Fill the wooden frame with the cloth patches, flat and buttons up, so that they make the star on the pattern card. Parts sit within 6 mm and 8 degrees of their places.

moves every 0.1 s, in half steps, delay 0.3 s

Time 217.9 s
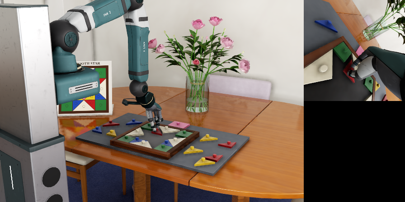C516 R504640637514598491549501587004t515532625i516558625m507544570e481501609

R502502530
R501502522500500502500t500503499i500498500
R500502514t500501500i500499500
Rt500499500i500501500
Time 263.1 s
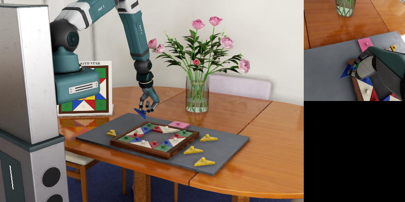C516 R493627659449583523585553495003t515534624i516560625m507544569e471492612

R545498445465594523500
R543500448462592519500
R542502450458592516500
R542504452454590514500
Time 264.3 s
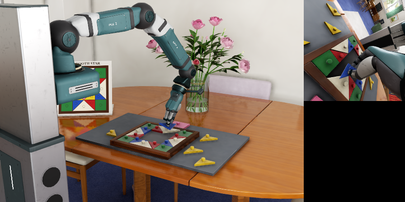C516 R520634628482597515447503415003t515534624i516560625m507544569e492523605

R493510507
R493508505
R496508503i500498500m500500501
hold
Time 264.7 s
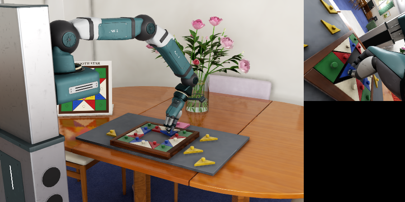C516 R519640628483598512445501417003t515534624i516560625m507544569e492529605

hold
R500506500
hold
hold
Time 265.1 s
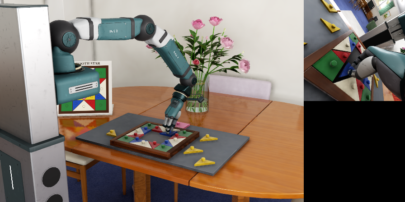C516 R519640629483598512445501416003t515534624i516560625m507544570e491529606

R504504501502496502500
R510502503503494504500
R517502508503496504500
R521502509
R519502507
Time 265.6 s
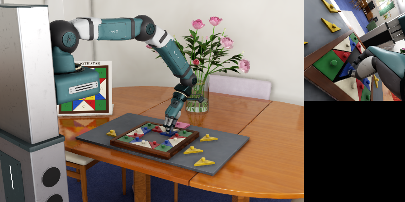C516 R519640629481597513447501415003t515534624i515561626m507544570e491530605

R517502506t500502500
R511504505500500500500t500501500i500499500
Rt500499500i500501500
Rt500497500i500503500
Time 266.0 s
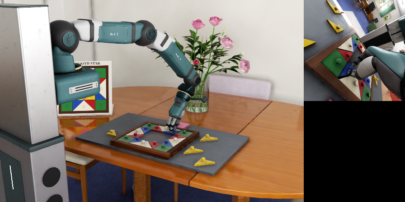C516 R523640631480597513447501415003t515534624i515561626m507544570e492535605

Rt500495500i500504500
Rt500496500
Rt500498500i499503500
Rm500500501
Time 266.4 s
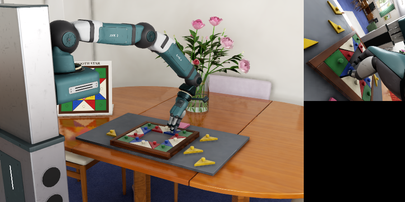C516 R524640631480597513447501415007t515531624i515563626m507544570e492536605

Ri500501500m500500502
Rt500499500
Rm499500502
hold
Ri500499500m500500502
R502500498502500500500
R503480492506496499500
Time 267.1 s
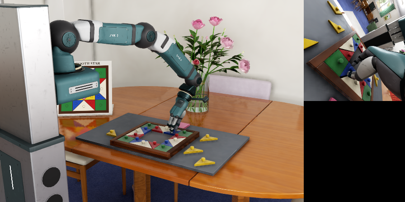C516 R524640631480597513447501415011t515529624i515566626m506544573e492536605

R507462481516490500500
R516458453536478495500
R524466424551464491500
R530474407558452482500
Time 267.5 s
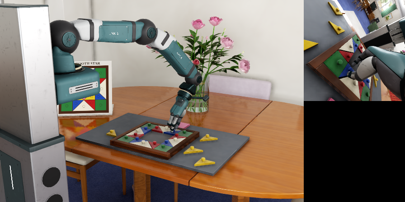C516 R525636629480596518450506414011t515528624i515565626m507544574e493527603

R529482401557442474500
R529490403550436465500
R529496403541434458500
R530500407528434452500
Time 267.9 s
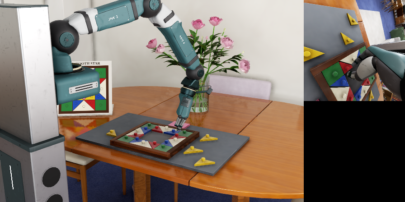C516 R531630612480586548482545412011t515528624i515565626m507544574e497501588

R530502407517432447500
R530506407507430445500
R532508407494432442500
R530514409484436442500
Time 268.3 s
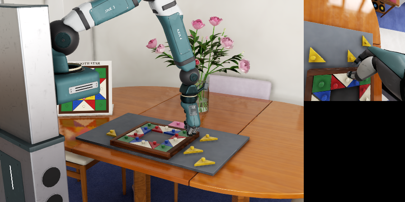C516 R537628593481580557539559429011t515528624i515565626m507544574e499490572

R528518411474438443500
R524524422469448450500
R520528437470458458500
R513532460478474473500
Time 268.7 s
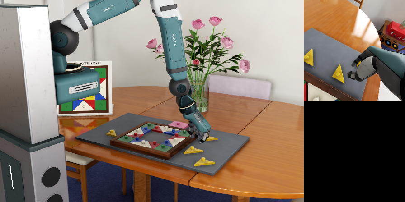C516 R543630574492591541585527456011t515528624i515565626m507544574e502491560

R505532479488488485500
R503522492
hold
R500504500
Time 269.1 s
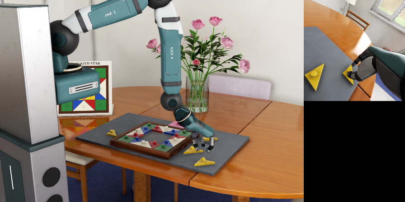C516 R547636564505597526596502473011t515528624i515565626m507544574e506499555

R500504500500500500500
hold
R500516502
R498530502502500498500
R498534502
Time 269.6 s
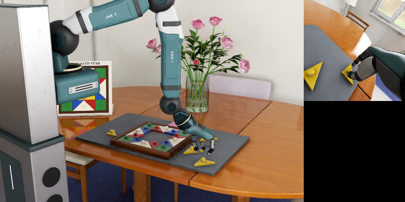C516 R547637564506597525596501473011t515528624i515565626m507544574e507500554

R498528502t500505500i500494500
R500518500
R500510500i500493499
Rt500504500i501493500
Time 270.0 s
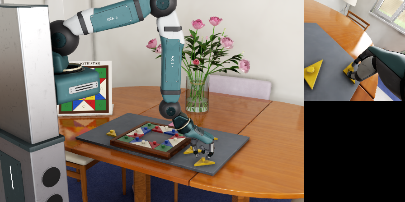C516 R547642564507596526596501473011t515529624i515565626m507544574e508506555

Rt500500499i500496500
Rt501504499i501495498m500500499
Rt501507498i501493497m500500497
R498502500t501507498i501494497
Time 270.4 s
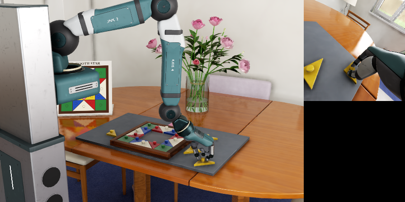C516 R547643564507596526596500473004t515532625i516559627m507544574e509507555

R496482503t500506499i501494498m500500497
R491456509498496500500t500505499i501495499m500500497
R468442533492482501500m500500497
R442444560486466500500t500504499
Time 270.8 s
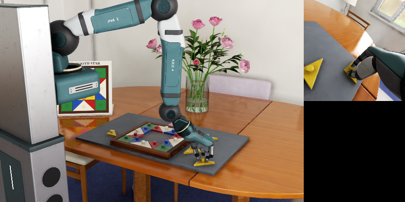C516 R547643564507596526596500473003t515533624i516558625m507544571e508505555

R422458583482454498500i500495498
R412474593479446497500
R408486597479442497500i500496499m500500501
R407494599479440497500
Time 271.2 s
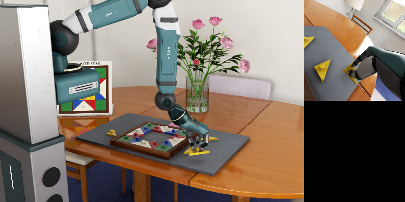C516 R538631572503598520599499489004t515532624i516558626m507544568e502493563

R405498602481438494500
R405500600481436494500
R403504600483436492500
R404510598483434492500
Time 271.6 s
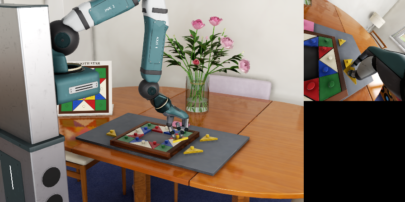C516 R520628591501600506595497530004t515532624i516558626m507544569e496490579

R409522591485438492500
R418534582487444492500
R443546556493462495500
R470552530497480496500
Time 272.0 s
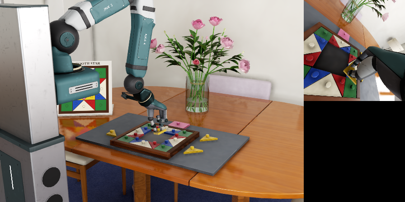C516 R502629609507600494572499570004t515532624i516558626m507544569e485490597

R490540514495480491500
R497522508490470483500
R499512506489466479500
R499510504491468479500
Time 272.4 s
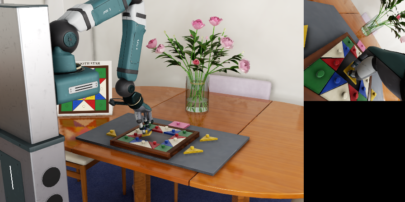C516 R492637618514599491553501585004t515532624i516558626m507544569e482499606

R501510504493474481500
R500510502496478482500
R500508502496486488500
hold
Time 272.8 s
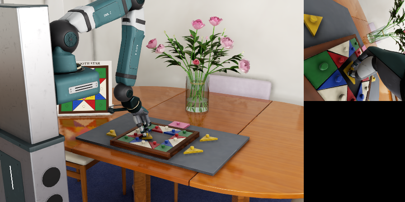C516 R493639619531594488533501595004t515532624i516558626m507544569e482503609

R500506500
R500506500
Rt501504499i500497499m500499501
R500506500t502504499
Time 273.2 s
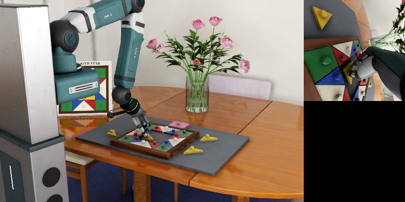C516 R493640619538592489525501597004t515532625i516557626m507544569e482504609

hold
hold
R494504499501504504500
R488502498503506508500
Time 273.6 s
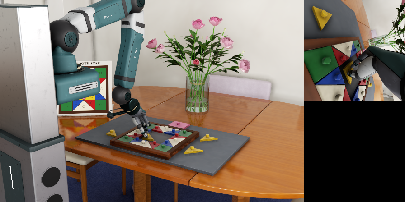C516 R493640619538592489525501597004t515531625i516557626m507543570e482504609

R479502497503506508500
R473502494503502506500
R473502494501500504500
R479502495501500504500t500503499i500498499
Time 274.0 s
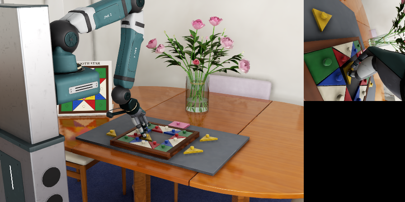C516 R492640619535593489527501596004t516532624i516557626m507543570e481504610

R488502498t500501500i500499500
Rt500498500i500501500
Rt500495500i499503500
Rt500493500i499505500
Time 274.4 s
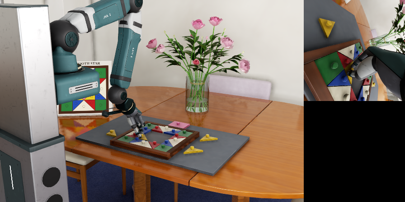C516 R487640618532594490528501596003t516533624i516558626m507543570e479504611

Rt500497500i499507500m500500502
hold
Rm500500502
R502496500500502500500m499500502
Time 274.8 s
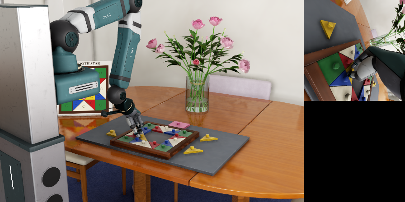C516 R486640618532594490528501596008t516529624i515560626m507543570e479505612

R508478497500504502500t499500501
R525462489503512504500t499500500
R557462472505530507500m500500501
R587472458508546513500
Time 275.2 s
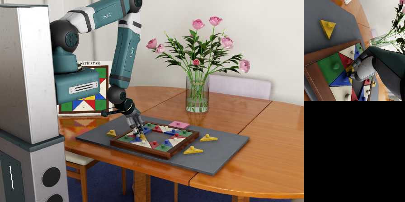C516 R487639618532594490528501596011t516528624i515565626m506543573e479502611

R606484449510554515500
R614492446512556515500
R615498442512554513500
R615500440512554513500
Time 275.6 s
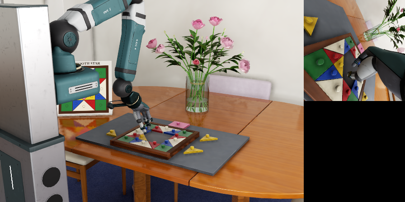C516 R499632612522597487550500586011t515528624i515565626m506543574e486493598

R615504440512552513500
R609508443512548511500
R594516449511540507500
R571522460509530505500
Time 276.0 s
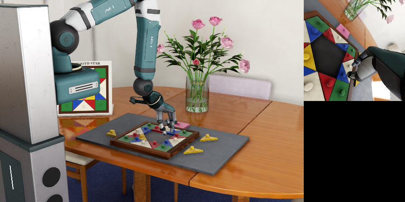C516 R521631601508599490580500560011t515528624i515566626m506543574e495492583

R541526476504516501500
R516526488
R505516495500502500500
hold
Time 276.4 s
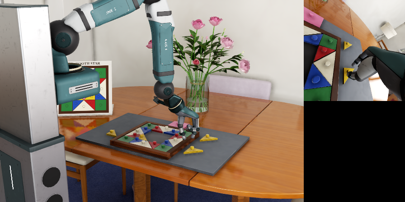C516 R538634593500600497593501538011t515528624i515566626m506543574e501496575

hold
R500502498
R500506498
R500520500500498498500
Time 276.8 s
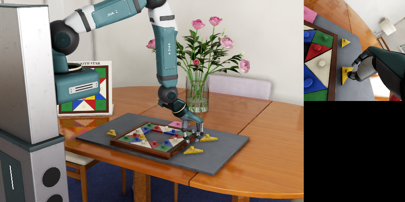C516 R540637592500600497593501536011t515528624i515566626m506543574e501498575

R502530500
R500532500
R500526500t500505500i501493499
R500516500
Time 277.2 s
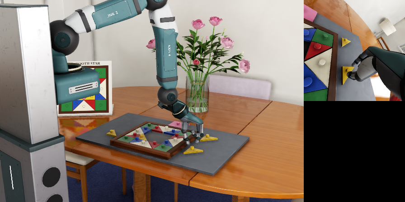C516 R540640592501600496593500537011t515528624i515566626m506543574e503501575

R500508500i501494500
Rt500504500i500496500
Rt500501500i500499500
Rt501505499i501495498m500500498
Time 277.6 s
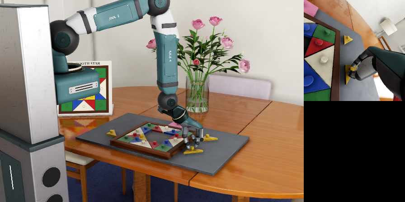C516 R540643592501600496593500537004t515532624i516560625m506543574e504504576

Rt501505498m500500497
R500494500t501506498i501494498m500500497
R498472502496496501500t500505499i500495499m500500497
R493450507488484504500t500504499i500496499m500500497
R484444516471460512500m500500497
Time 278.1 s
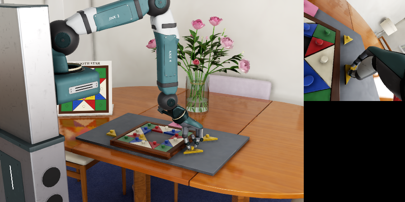C516 R540642592501600496593500537003t515533624i516559625m506543572e503504576

R473452524458436518500
R468464529453420523500t500504499i500497499
R464476529453412525500t500503499
R461482527457408526500m500500501
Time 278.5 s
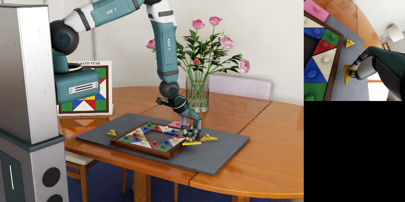C516 R536632594498598479580515559003t515533624i516559625m506544569e498492577

R461484527461408527500
R461486527466408529500
R461488525470406530500
R461492521474406534500
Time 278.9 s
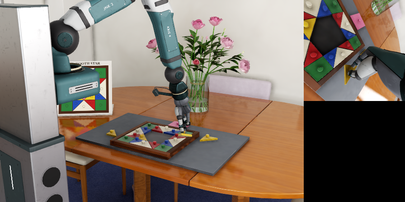C516 R529627598505586450526547584003t515533624i516559625m506544569e492487583

R460494520479406535500
R460498520481406539500
R462500519486406542500
R464506517490408546500
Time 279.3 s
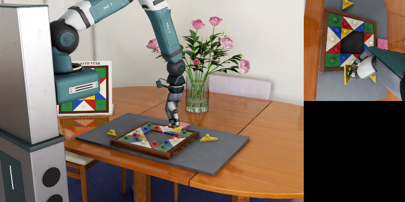C516 R522624602524579444460561569003t515533624i516559625m506544569e489489590

R466510517495412549500
R466518515497414553500
R466526517502418556500
R470540516504426556500
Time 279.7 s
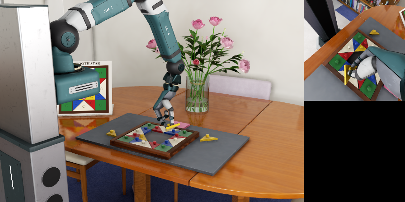C516 R514624606531585457412543520003t515533624i516559625m506544569e488495597

R476550515507440550500
R483556510504462532500
R492552503502484516500
R499536496503496504500
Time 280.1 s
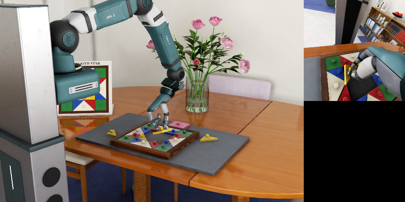C516 R507632610515595473405506470003t515533624i516559625m506544569e489509604

R503520492
R503510494
R503508494500502500500t500503500m500500501
hold
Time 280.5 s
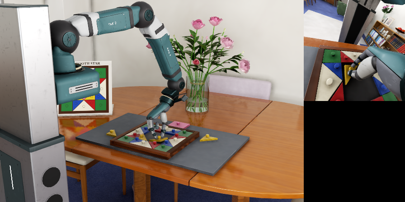C516 R507639610510596475407501463004t515532624i516559625m506544569e490517605

R500506500
hold
hold
hold
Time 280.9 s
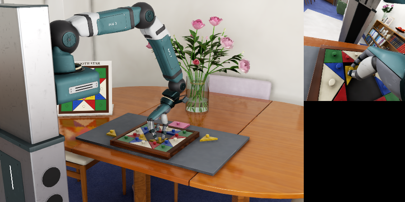C516 R507640609510596475407500464003t515533625i516559625m506544570e491517605

R499504496502498502500
R499502490
R498502484502498502500
R498502482504500501500
R498502482
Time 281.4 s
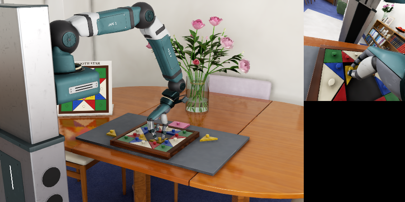C516 R507640609510597476407501463004t515532625i516559625m506544570e491516604

R498502486502500502500i500498499
Rt500501500i500499500
R500504498t500499500i500501500
Rt501497500i500503500
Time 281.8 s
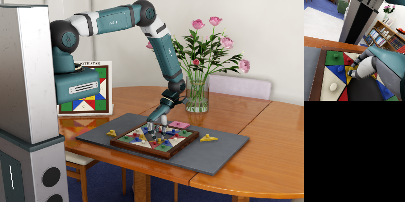C516 R506640606510597478407501463004t515532625i516559625m506544570e492515603

Rt501495500i500505500
hold
Rt500496500i499503500
hold
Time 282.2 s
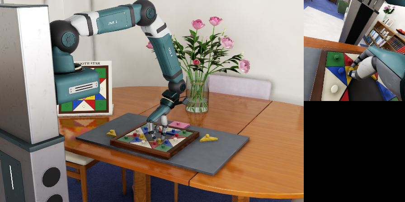C516 R506640605509597479407500463007t514530625i516561625m506544570e492515602

Rt500497500
Rt500497500
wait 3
R494480503500498500500
R481460511500494500500
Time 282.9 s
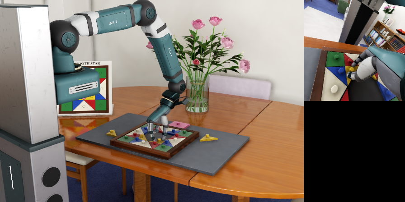C516 R506640605509597479407500463012t515526624i515564625m506544570e492515602

R450458533498484500500t500501500i500501500m500500501
R418470553498474498500t500502500m500500502
R400482566498468498500m500500502
R394492567498464498500t500502500i500501500m500500502
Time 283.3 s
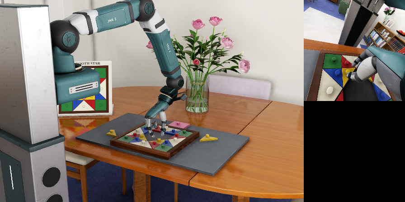C516 R501634608510597479409500458013t515526624i515564625m506544571e488508605

R394498565498462500500m500500502
R396502567498462500500
R398506566498464498500
R402510564498466498500
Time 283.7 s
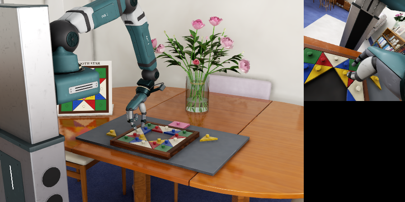C516 R480631622517597481423501437011t515528624i515565625m506544573e469504618

R414514554498470500500
R431520544500476500500
R461528527500486500500
R485528512500494502500
